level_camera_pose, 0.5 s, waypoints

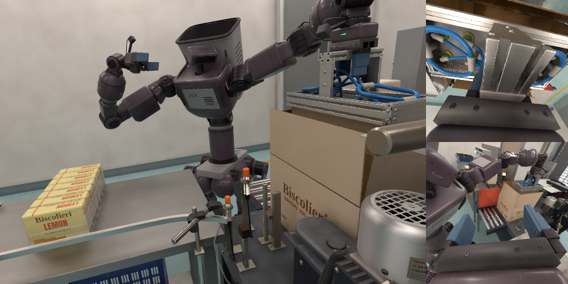R -276 -43 1173, 97 8 -22, -18 -35 -92, 94. L 345 36 650, 1 100 0, -27 0 96, 40. Camera 433, -2 29 96, 100 8 0
R431489543597508478482465408094 L586509413501600500473500596040

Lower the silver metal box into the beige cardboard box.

R431489544597508478482465408094 L591558417501600500473500596030
